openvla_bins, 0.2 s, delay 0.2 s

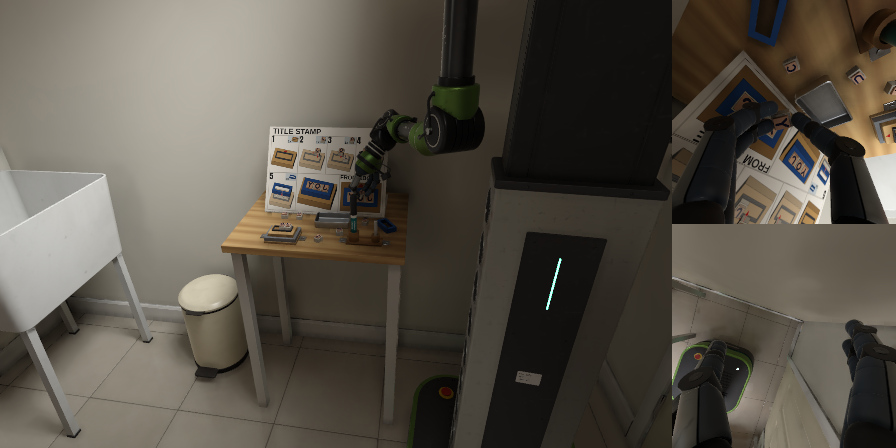R 795 -186 1312, 12 67 74, 95 -29 10, 126, tips 0 -75 146, 12 74 147, -12 74 147. L 83 -101 1323, -13 71 70, -78 36 -51, 16, tips 0 17 146, 12 -15 147, -12 -18 147. Base. Camera 652, -3 -88 -48

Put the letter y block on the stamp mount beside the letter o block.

128 128 128 128 128 128 255 128 128 128 128 128 128 128 128 128 113 131 124 134 90 94 26 128 128 128 128 128 128 128 127 129 128 128 128
